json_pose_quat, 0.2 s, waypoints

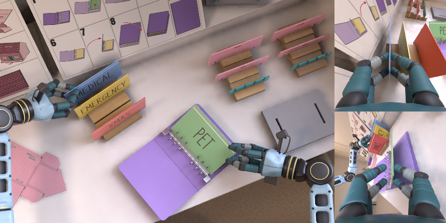R 492 -133 58, 16 94 -30, 38 -34 -86, 13, tips 19 -15 131, 19 15 131, -19 15 131, -19 -15 131. L 578 315 99, 55 -60 -58, -72 -70 4, 0, tips 19 5 131, 19 -7 131, -19 -7 130, -19 5 130. Base. Camera 241 18 1310, 26 3 -96, 14 -99 1
{"right": {"position": [0.492, -0.133, 0.058], "rotation": [0.565, -0.797, -0.111, -0.181], "gripper": 0.013, "thumb": [0.019, -0.015, 0.131], "index": [0.019, 0.015, 0.131], "middle": [-0.019, 0.015, 0.131], "ring": [-0.019, -0.015, 0.131]}, "left": {"position": [0.578, 0.315, 0.099], "rotation": [0.197, 0.822, -0.336, 0.416], "gripper": 0.000, "thumb": [0.019, 0.005, 0.131], "index": [0.019, -0.007, 0.131], "middle": [-0.019, -0.007, 0.130], "ring": [-0.019, 0.005, 0.130]}, "base": [0.000, 0.000, 0.000]}

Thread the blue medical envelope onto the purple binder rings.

{"right": {"position": [0.487, -0.154, 0.092], "rotation": [0.554, -0.790, -0.176, -0.194]}, "left": {"position": [0.578, 0.314, 0.133], "rotation": [0.198, 0.821, -0.337, 0.416], "thumb": [0.019, -0.018, 0.116], "index": [0.019, 0.029, 0.105], "middle": [-0.019, 0.026, 0.106], "ring": [-0.019, -0.026, 0.107]}}
